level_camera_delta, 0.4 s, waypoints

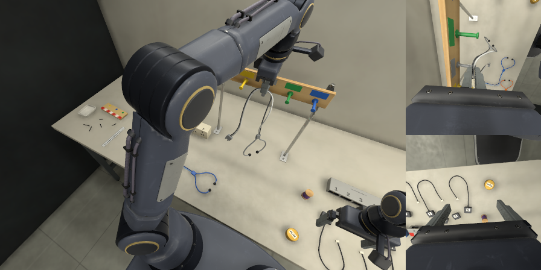R 404 585 93, 0 100 0, -89 0 46, 110. L 193 345 454, 10 98 18, -47 21 -86, 6. Base. Camera 770, 0 79 61, 100 0 0

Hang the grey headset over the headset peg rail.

R500500500500500500500 L511507520500500500499 B500500500
